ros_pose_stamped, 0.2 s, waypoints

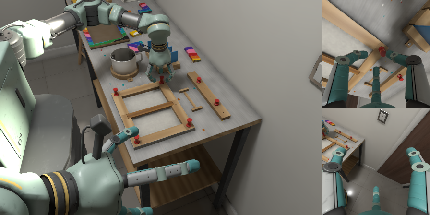R 405 -253 396, 79 39 -48, 36 -92 -16, 142, tips 0 -82 147, 71 41 147, -71 41 147. L 518 375 72, 5 7 -100, 15 99 8, 47, tips 0 34 146, 27 -15 146, -26 -15 147. Base. Camera 377 -488 790, 11 69 -72, 99 -16 1
right_pose: {position: {x: 0.4049, y: -0.2532, z: 0.3958}, orientation: {x: -0.851, y: -0.117, z: -0.486, w: 0.162}}
right_gripper: {position: 0.1421}
right_thumb: {thumb_x: 0.0000, thumb_y: -0.0818, thumb_z: 0.1467}
right_index: {index_x: 0.0707, index_y: 0.0408, index_z: 0.1467}
right_middle: {middle_x: -0.0707, middle_y: 0.0408, middle_z: 0.1467}
left_pose: {position: {x: 0.5178, y: 0.3755, z: 0.0716}, orientation: {x: 0.078, y: 0.996, z: 0.037, w: 0.024}}
left_gripper: {position: 0.0473}
left_thumb: {thumb_x: 0.0000, thumb_y: 0.0341, thumb_z: 0.1464}
left_index: {index_x: 0.0272, index_y: -0.0153, index_z: 0.1463}
left_middle: {middle_x: -0.0255, middle_y: -0.0150, middle_z: 0.1466}
base: {forward: 0.0000, left: 0.0000, turn_left: 0.000}

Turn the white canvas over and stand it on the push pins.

right_pose: {position: {x: 0.4051, y: -0.2532, z: 0.3957}, orientation: {x: -0.851, y: -0.117, z: -0.485, w: 0.162}}
left_pose: {position: {x: 0.4938, y: 0.3174, z: 0.0763}, orientation: {x: -0.022, y: 1.000, z: 0.018, w: 0.009}}
left_gripper: {position: 0.0482}
left_thumb: {thumb_x: 0.0000, thumb_y: 0.0329, thumb_z: 0.1464}
left_index: {index_x: 0.0274, index_y: -0.0163, index_z: 0.1461}
left_middle: {middle_x: -0.0278, middle_y: -0.0162, middle_z: 0.1469}
base: {forward: 0.0000, left: 0.0001, turn_left: 0.000}
